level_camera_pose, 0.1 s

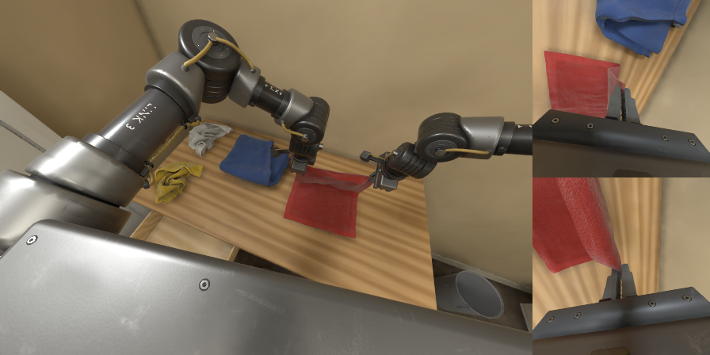R 385 535 356, 12 93 36, 28 -38 88, 5. L 127 534 416, 11 93 36, 28 -37 88, 4. Base. Head 12 56. Camera 1534, 0 83 56, 100 0 0
R596634339512593536528462588005 L532634354511593536528463588004 B500500500 E500500

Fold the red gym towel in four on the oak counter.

R594638333511593534528464589000 L530638348510593534528464589000 E500499
